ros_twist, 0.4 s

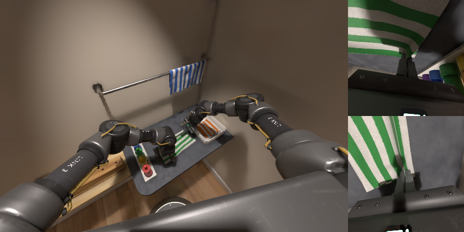R 602 -200 28, 18 25 -95, 87 40 27, 2. L 498 7 28, 47 19 -87, -37 93 0, 2. Base. Head -11 49. Camera 127 -16 772, 65 -13 -75, -20 -98 0

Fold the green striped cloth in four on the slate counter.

right_twist: {linear: {x: 0.006, y: 0.001, z: -0.003}, angular: {x: 0.00, y: 0.00, z: 0.00}}
right_gripper: {position: 0.000}
left_twist: {linear: {x: 0.017, y: 0.007, z: -0.004}, angular: {x: 0.00, y: 0.00, z: 0.00}}
left_gripper: {position: 0.000}
cmd_vel: {linear: {x: 0.000, y: 0.000}, angular: {z: 0.000}}
head: {pan: 0.00, tilt: 0.00}
